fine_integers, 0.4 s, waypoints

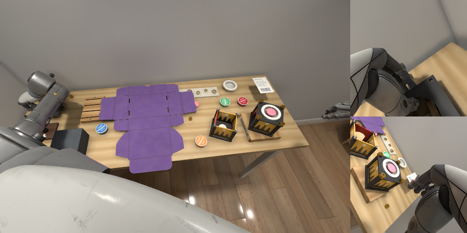R 585 -373 1046, 25 -7 -97, 56 82 9, 104, tips 9 -10 133, 25 112 135, 7 113 135, -11 113 131. L 299 878 833, -7 12 -99, 50 -85 -14, 14, tips 16 -34 134, 26 -65 135, 7 -64 135, -11 -45 62. Base. Head 24 56. Camera 119 30 1511, 51 22 -83, 40 -92 0
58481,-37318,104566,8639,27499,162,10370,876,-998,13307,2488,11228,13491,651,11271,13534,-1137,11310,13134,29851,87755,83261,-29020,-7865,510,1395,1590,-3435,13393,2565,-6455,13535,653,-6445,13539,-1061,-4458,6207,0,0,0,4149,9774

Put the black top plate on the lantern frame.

58413,-37353,104605,8641,27496,181,10370,877,-993,13308,2491,11221,13493,655,11266,13535,-1140,11305,13136,32415,81574,87625,-29101,-5001,-540,21,1790,-6234,12293,2329,-5082,13041,578,-5065,12918,-1062,-4544,6077,4,1,-2,4128,9774
